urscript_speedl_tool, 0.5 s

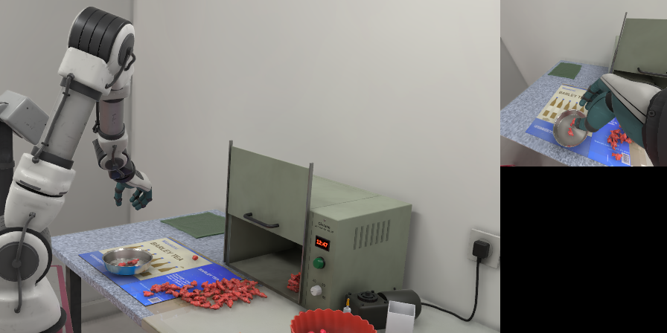R -313 460 1566, -35 85 40, 76 1 65, 28, tips 15 25 124, 21 68 125, 4 68 125, -12 69 122. Camera 693, 1 21 98, 100 -6 0

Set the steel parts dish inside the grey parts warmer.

speedl(in_tool([-0.011, -0.039, 0.125, -0.52, -0.46, -0.13]), a=5)
rq_move(181)
set_thumb([0.000, 0.000, 0.000])
set_index([0.000, 0.000, 0.000])
set_middle([0.000, 0.000, 0.000])
set_ring([0.000, 0.000, 0.000])
